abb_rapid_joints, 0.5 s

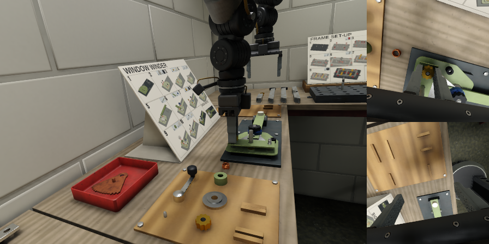R joints 122 42 -125 114 -69 17 -124, 485 -323 1032, 0 0 -100, -98 -20 0, 100. L joints 111 1 -131 110 -45 7 -151, 450 69 916, 0 0 -100, 25 -97 0, 22. Torso joints 755. Base. Camera 236 549 1126, 59 -75 -29, -80 -59 -11
T_ROB_R: MoveAbsJ [122.3,42.2,-125.0,113.7,-69.4,16.6,-124.4], vmax, fine, tool0;
T_ROB_R: g_MoveTo 100.2;
T_ROB_L: MoveAbsJ [111.3,1.1,-131.2,110.5,-45.4,7.2,-151.3], vmax, fine, tool0;
T_ROB_L: g_MoveTo 22.3;
Set_torso [755.0];
Set_base [0.0,0.0,0.0];

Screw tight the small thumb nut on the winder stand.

T_ROB_L: MoveAbsJ [111.3,0.9,-131.3,110.2,-45.5,7.8,-151.9], vmax, fine, tool0;
T_ROB_L: g_MoveTo 37.3;
